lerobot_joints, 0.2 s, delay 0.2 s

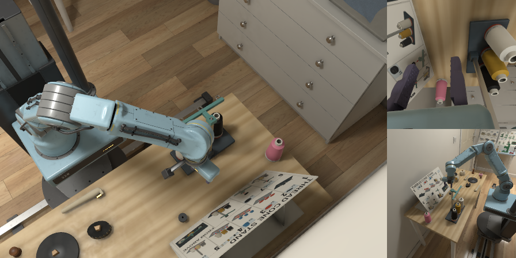R joints -10 35 34 89 -42 74 -70, 519 288 197, 0 0 -100, -99 -15 0, 50. Torso joints 417. Base. Camera 846 40 1228, -37 28 -88, 61 79 -1
{"j1.pos": -10.3, "j2.pos": 34.7, "j3.pos": 34.0, "j4.pos": 88.8, "j5.pos": -41.9, "j6.pos": 74.4, "j7.pos": -70.1, "grip.pos": 70, "t1.pos": 417.2, "forward.pos": 0.0, "left.pos": 0.0, "turn_left.pos": 0.0}

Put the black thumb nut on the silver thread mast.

{"j1.pos": -10.3, "j2.pos": 37.5, "j3.pos": 27.6, "j4.pos": 92.0, "j5.pos": -38.4, "j6.pos": 65.7, "j7.pos": -41.1, "grip.pos": 70, "t1.pos": 417.7, "forward.pos": 0.0, "left.pos": -0.1, "turn_left.pos": 0.0}
